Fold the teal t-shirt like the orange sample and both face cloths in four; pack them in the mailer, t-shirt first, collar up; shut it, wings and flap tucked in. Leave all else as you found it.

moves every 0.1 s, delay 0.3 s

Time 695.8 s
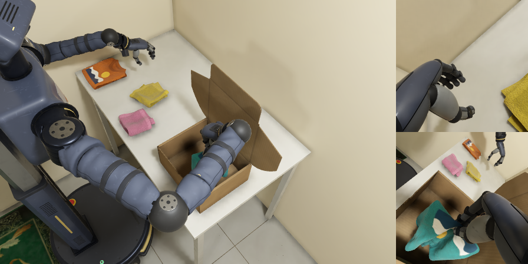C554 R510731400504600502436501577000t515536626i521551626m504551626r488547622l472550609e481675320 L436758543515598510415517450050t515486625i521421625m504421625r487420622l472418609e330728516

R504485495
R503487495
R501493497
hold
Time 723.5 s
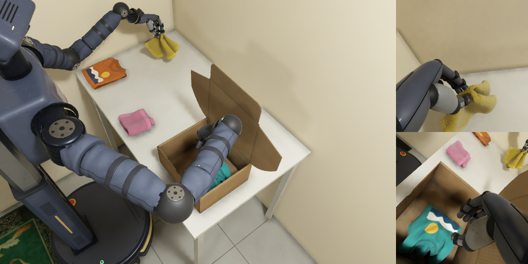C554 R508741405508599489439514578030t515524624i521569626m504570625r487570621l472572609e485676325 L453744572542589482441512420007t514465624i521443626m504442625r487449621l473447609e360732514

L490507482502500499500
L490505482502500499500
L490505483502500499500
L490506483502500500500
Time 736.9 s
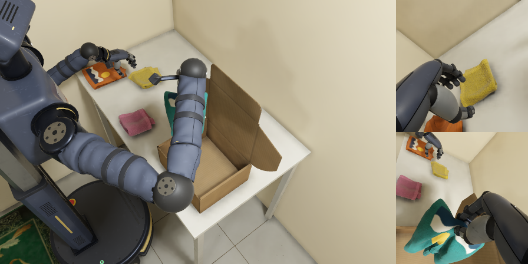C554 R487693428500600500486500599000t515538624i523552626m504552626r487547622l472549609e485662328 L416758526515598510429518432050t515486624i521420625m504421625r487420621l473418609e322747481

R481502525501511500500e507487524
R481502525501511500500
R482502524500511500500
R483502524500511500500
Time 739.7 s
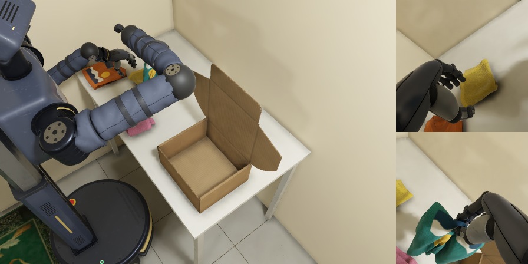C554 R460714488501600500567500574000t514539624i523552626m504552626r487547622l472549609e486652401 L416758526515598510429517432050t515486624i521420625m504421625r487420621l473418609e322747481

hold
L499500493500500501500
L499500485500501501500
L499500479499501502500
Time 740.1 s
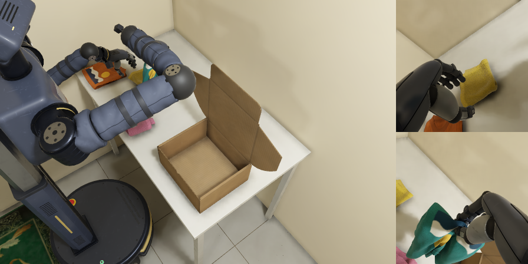C554 R460714487501600500567499574000t514539624i523552626m504552626r487547622l472549609e486652401 L416758526515598510429518432050t515486624i521420625m504421625r487420621l473418609e322747481

L499501477499501502500
L500502475499502502500
L500502473499502503500
L501502472499502503500
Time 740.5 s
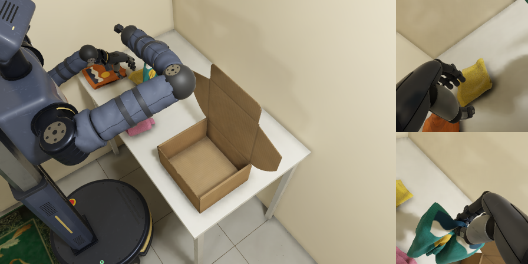C554 R460714487501600500567499574000t514539624i523552626m504552626r487547622l472549609e486652401 L416758520513599509428516433050t515486624i521420625m504421625r487420621l473418609e322748479

L502503471498502503500
L504503470498502503500
L506504470498502503500
L508504470499502503500
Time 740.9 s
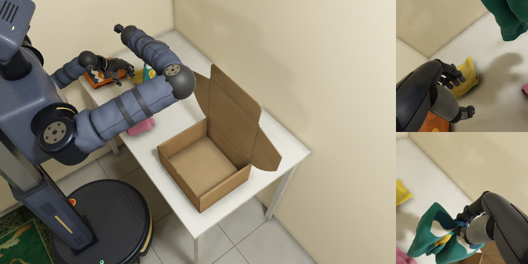C554 R460714487501600500567499574000t514539624i523552626m504552626r487547622l472549609e486652401 L416759509510599508426512434050t515486624i521420625m504421625r487420621l473418609e322749474

L510505469499502502500
L512507467498502502500e512504487
L514509465498503502500e512503496
L514511467498503502500e511502502
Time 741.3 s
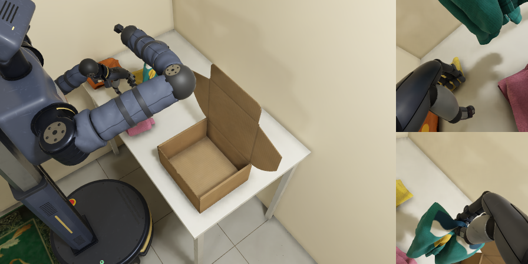C554 R460714487501600500567499574000t514539624i523552626m504552626r487547622l472549609e486652401 L418760497506600505424508436050t515486624i521420625m504421625r487420621l473418609e326751468

L513513470498502502500e510501506
L511514475498502502500e509500509
L508515481499503502500e505501504
L505517488499502501500e500500499
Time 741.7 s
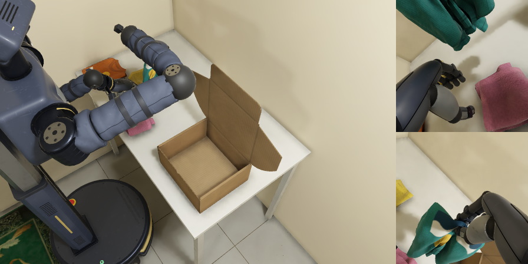C554 R460714487501600500567499574000t514539624i523552626m504552626r487547622l472549609e486652401 L424764481503600503421504439050t515486624i521420625m504421625r487420621l473418609e331753465

L503518493
L501520496
L501522498
L500522499e493500492
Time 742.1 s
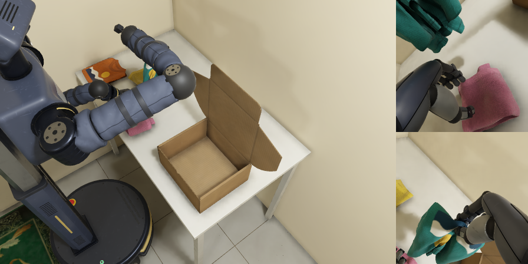C554 R460714487501600500567499574000t514539624i523552626m504552626r487547622l472549609e486652401 L428771473500600501419501441050t515486624i521420625m504421625r487420621l473418609e333753467

L499519500e493500492
L497511504e493498499
L493504510
L489503515m499499501
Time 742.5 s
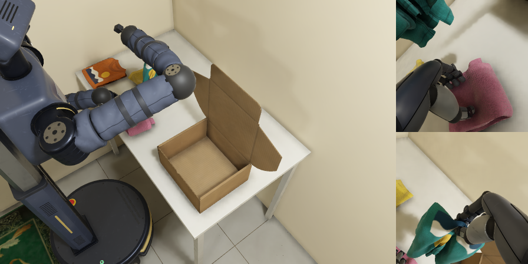C554 R460714487501600500567499574000t514539624i523552626m504552626r487547622l472549609e486652401 L428779471500600501419500442050t515486624i521420625m504421625r487420621l473418609e330753465

L487503518
L485503520t498500500
L484503521i499500501
L483503522500500501500
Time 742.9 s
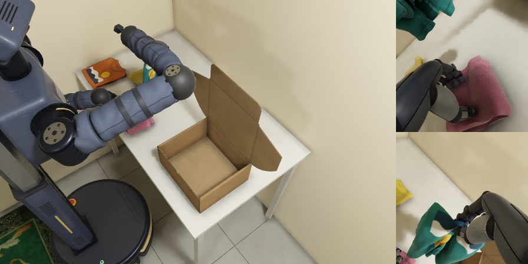C554 R460714487501600500567499574000t514539624i523552626m504552626r487547622l472549609e486652401 L426782474501600501419501442050t516486624i521421625m504421625r487420621l473418609e327751466

L483503524t498501500
L483503524t498501500r501500501
L482503524
L482503524t498501500r501500501
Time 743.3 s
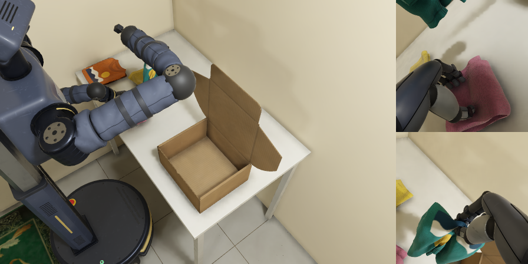C554 R460714487501600500567499574000t514539624i523552626m504552626r487547622l472549609e486652401 L420782483501600501419501442049t516485624i521421626m504421625r487420621l473418609e320749472

L482503524t498501500
L483503523i500500499m500498501
L484503522
L485503520r500500499
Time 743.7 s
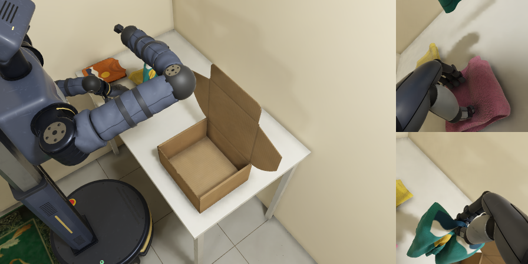C554 R460714487501600500567499574000t514539624i523552626m504552626r487547622l472549609e486652401 L413782493501600501419501442049t515485624i521421626m504421625r488420622l473418609e312744478

L486503519t498501500
L488503516
L490503513r499501500e491489511
L493503508e495493508
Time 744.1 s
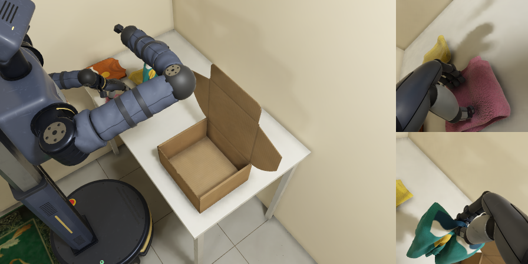C554 R460714487501600500567499574000t514539624i523552626m504552626r487547622l472549609e486652401 L407782501501600501419501442050t515485624i521421625m504421626r488420622l473418609e306738484

Lm499498500
hold
Li501500500
Lt499502500
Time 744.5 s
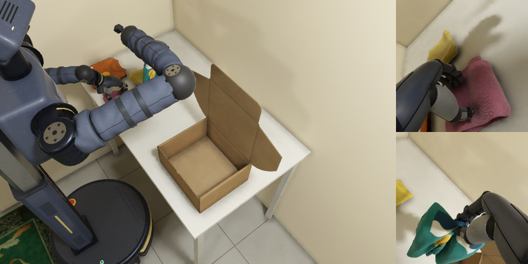C554 R460714487501600500567499574000t514539624i523552626m504552626r487547622l472549609e486652401 L403782506501600501419501442050t514486624i521421625m504421626r487420622l473418609e302734488

Lr501501500
Li500500501
Lt500501500
Lr500502500
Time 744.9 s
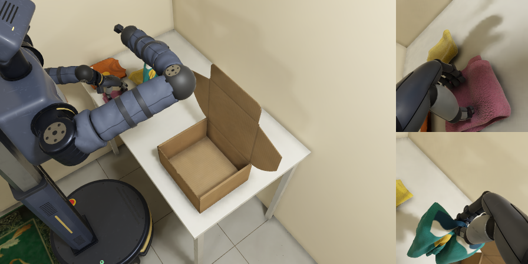C554 R460714487501600500567499574000t514539624i523552626m504552626r487547622l472549609e486652401 L403782506501600501419501442050t514486624i521421625m504420625r487420622l473418609e302734488

Lm500499500
hold
hold
hold
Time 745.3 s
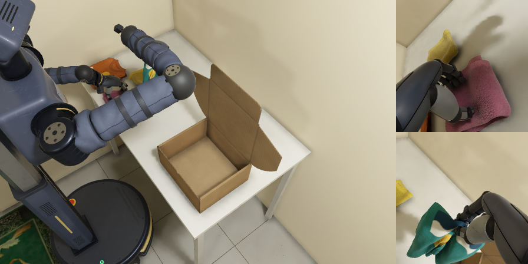C554 R460714487501600500567499574000t514539624i523552626m504552626r487547622l472549609e486652401 L403782506501600501419501442050t515486624i521421626m504420625r488420622l473418609e302734488

hold
Lm500499501
R499500500 L499502501i499500499
R495500496 L499498501
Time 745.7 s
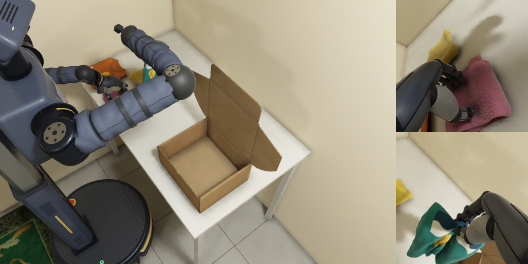C554 R460714487501600500567499574000t514539624i523552626m504552626r487547622l472549609e486652401 L403782507501600501419501442050t515486624i521421626m504421625r487420622l473418609e302734488

R489500491500501501500 L499493501500500500500
R485500487 L500489501501500499500
R482500484500501500500 L500485500501500498500r501500500
R480500482 L501483500501500498500r500499500
R479501481500501500500e497494502 L502483501501500498500t500499500m500501499
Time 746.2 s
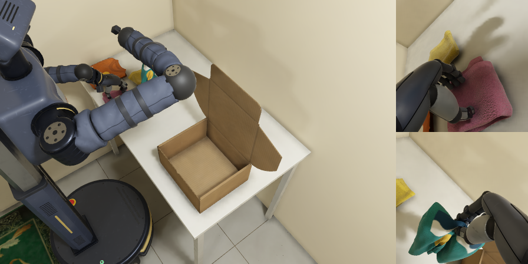C554 R457714485500600500568500574000t514539624i523552626m504552626r487547622l472549609e486652400 L403780507501600501419501442051t515486624i520421625m504420626r487421622l473418609e302734488

R478502481 L504485502502500498500
R477502481499501500500 L504486502502501498500
R477502480499502500500 L506487503502502498500
R477504480 L508488506501503498500
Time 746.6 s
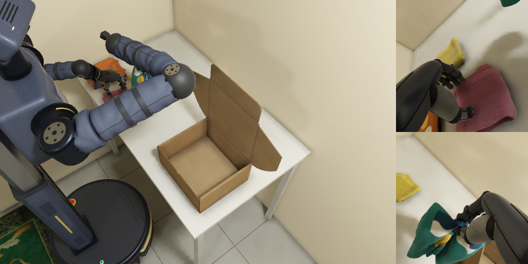C554 R448714477500600501569499573000t514539624i523552626m504552626r487547622l472549609e486651400 L404773507504600503419505442051t515486624i520421625m504420625r488421622l473418609e301733489

R478506482500501500500 L511490508501503497500
R480509483500501500500e494500511 L512491509502503497500
R481511484500502501500e493501512 L513492509502503498500
R482512485 L513494510501503498500
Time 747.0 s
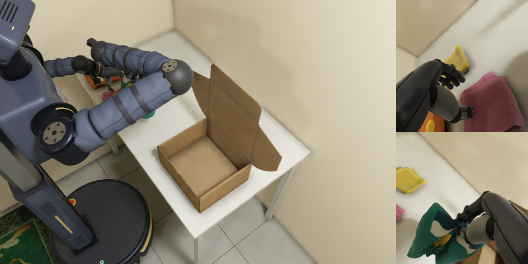C554 R438716468501600500570499571000t514539624i523552626m504552626r487547622l472549609e484650403 L407768509507600505417509445050t515486624i520421625m504421625r487421622l473418609e302732492

R485512488499501500500 L512496509501502498500
R488510490499501500500 L510497508501502498500
R493506494 L506498504
hold
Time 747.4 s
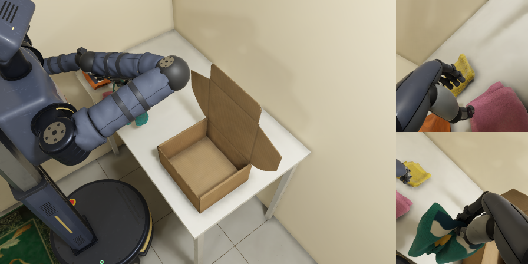C554 R430721461500600501571500570000t514539624i523552626m504552626r487547622l472549609e482651407 L412765514511599507415513448050t515486624i520421625m504421625r487420622l473418609e306732496

hold
L500500500
hold
hold
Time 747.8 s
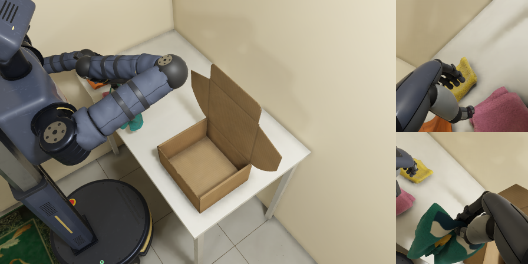C554 R427723459500600500572500569000t514539624i523552626m504552626r487547622l472549609e480653411 L415764515512599507415514450050t515486624i520421625m504421625r487420622l473418609e308733498

hold
hold
hold
hold
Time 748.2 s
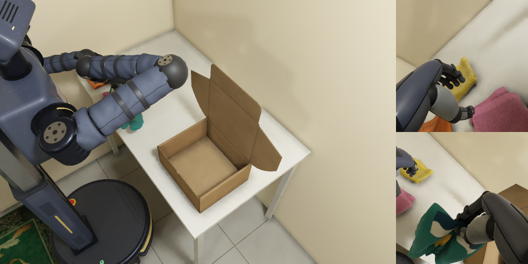C554 R427723460500600500572500569000t514539624i523552626m504552626r487547622l472549609e480653411 L415764515512599507415514450050t515486624i520421625m504421625r487420622l473418609e308733498

hold
hold
hold
hold
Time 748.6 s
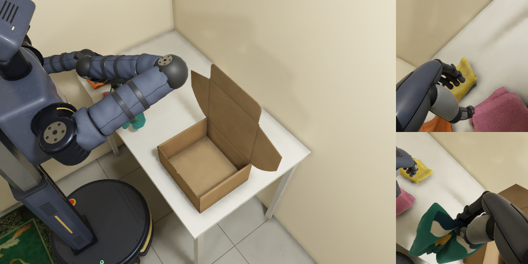C554 R427723460500600500572500569000t514539624i523552626m504552626r487547622l472549609e480653410 L415764515512599507415514450050t515486624i520421625m504421625r487420622l473418609e308733498

hold
hold
hold
hold
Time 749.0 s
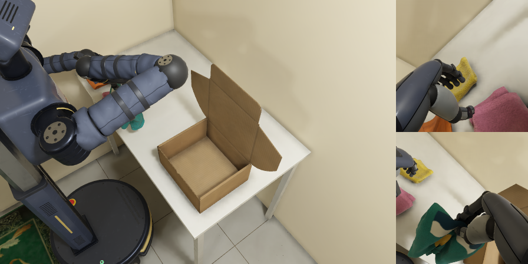C554 R427723460500600500572500569000t514539624i523552626m504552626r487547622l472549609e480653410 L415764515512599507415514450050t515486624i520421625m504421625r487420622l473418609e308733498

hold
hold
hold
hold
